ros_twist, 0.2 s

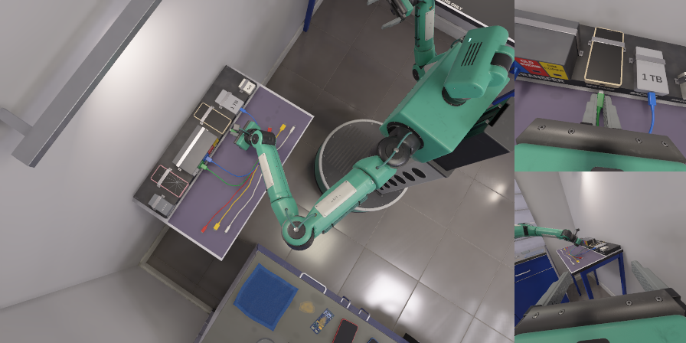R 440 -225 1055, 40 92 -7, 92 -40 -2, 110. L 581 486 902, 68 10 -73, 15 -99 0, 12. Base. Camera 244 712 2238, 11 -12 -99, -75 -66 -1

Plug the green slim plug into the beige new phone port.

right_twist: {linear: {x: 0.000, y: 0.000, z: 0.000}, angular: {x: 0.00, y: 0.00, z: 0.00}}
right_gripper: {position: 0.110}
left_twist: {linear: {x: 0.025, y: -0.002, z: 0.001}, angular: {x: 0.00, y: 0.00, z: 0.00}}
left_gripper: {position: 0.000}
cmd_vel: {linear: {x: 0.000, y: 0.000}, angular: {z: 0.00}}
